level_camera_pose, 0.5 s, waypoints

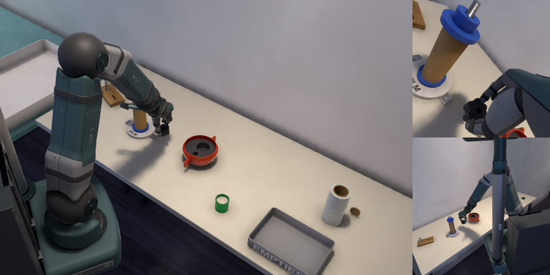R -105 974 1115, 0 100 -1, 41 1 91, 17, tips 15 25 124, 15 69 125, 6 45 62. Base. Camera 1050, 3 67 74, 100 -4 0
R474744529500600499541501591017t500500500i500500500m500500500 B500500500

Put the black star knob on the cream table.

R474756529500600500541500591003t500507499i500493499
